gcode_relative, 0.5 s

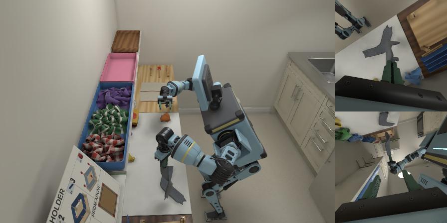R 450 -164 271, 1 100 1, -100 1 0, 60. L 475 378 303, 0 0 -100, 67 74 -1, 4. Base. Camera 518 1239 1348, -5 -78 -62, -100 5 2

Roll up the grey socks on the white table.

T1 G91 G1 X0.0 Y0.0 Z0.0 A0.0 B0.0 C0.0 S59.8
T2 G91 G1 X0.4 Y-0.8 Z0.0 A-0.4 B-0.3 C-20.9 S5.2
